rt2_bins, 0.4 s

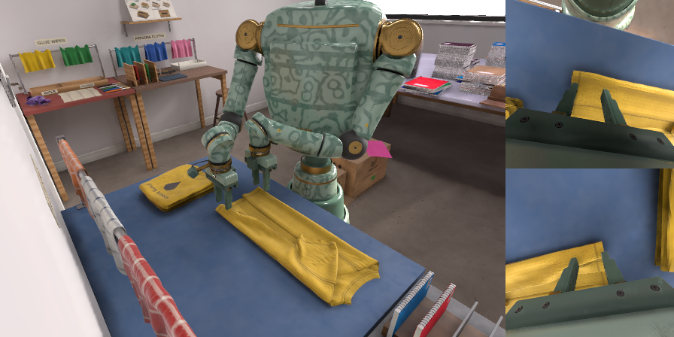R 440 -145 812, 1 -1 -100, -35 -94 1, 42. L 299 -87 814, 1 1 -100, 34 94 1, 42. Base. Camera 1046 356 1376, -73 -46 -50, -51 86 -4

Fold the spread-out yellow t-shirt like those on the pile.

0 128 129 124 128 128 128 158 128 127 124 128 128 127 157 128 128 128
